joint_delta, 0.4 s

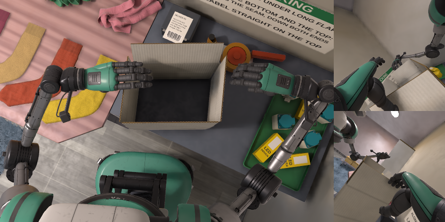R joints 40 41 13 76 112 -107 -61, 470 -336 304, 10 64 -77, 14 75 64, 70, tips 15 4 125, 21 89 125, 4 89 125, -12 90 121, -28 92 108. L joints 39 27 -22 113 101 -61 -44, 436 -20 344, 12 -74 -66, 0 67 -75, 96, tips 15 36 106, 21 -130 107, 4 -131 108, -13 -131 105, -31 -125 83. Torso joints 285. Base. Camera 269 -131 1199, 12 2 -99, 8 -100 -1

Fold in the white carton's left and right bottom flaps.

R436494480544538567475501t500501500i500500500m500500500r500500500l500500500 L480482470490476519474500t500500500i500501501m500501500r500500500l500500500 B500500500
